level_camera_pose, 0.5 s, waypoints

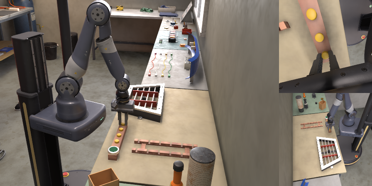R -71 753 1230, 0 100 0, -99 0 13, 20. Camera 1579, 1 43 90, 100 -2 0
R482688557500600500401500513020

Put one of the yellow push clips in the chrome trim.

R483677558500600500401500513000
